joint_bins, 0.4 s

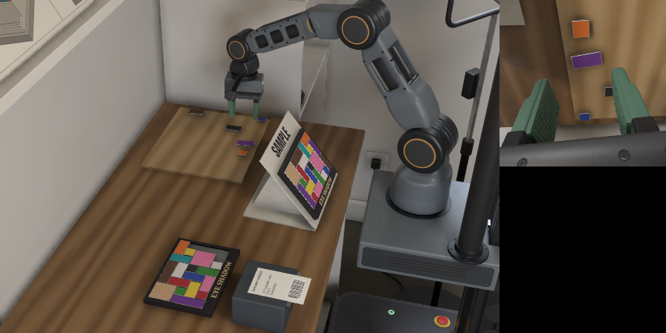R joints 17 30 89 2 62 66, 537 -137 132, -1 4 -100, 99 10 0, 52. Torso joints 415. Base. Camera 110 1479 1111, 20 -80 -57, -97 -25 1

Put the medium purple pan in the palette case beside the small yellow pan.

135 153 131 123 97 122 142 128 128 128 128
